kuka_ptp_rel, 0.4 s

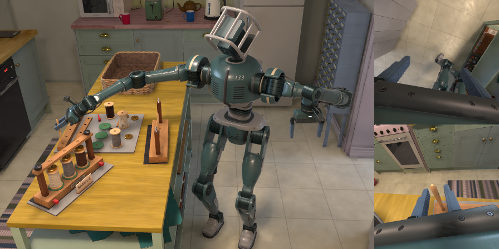R joints 83 58 -88 42 -136 43 59, 624 -718 145, 53 -66 -53, -78 -63 0, 31. L joints 114 97 -87 120 -79 115 -126, 289 441 219, 0 1 -100, 48 -87 -1, 110. Torso joints 410. Base. Camera 1825 693 1179, -75 -41 -52, -47 88 -3

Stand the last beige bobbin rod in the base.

R: PTP_REL {A1 -0.11, A2 -0.07, A3 0.01, A4 -0.13, A5 0.04, A6 -0.14, A7 0.01}
R: GRIP(1.7)
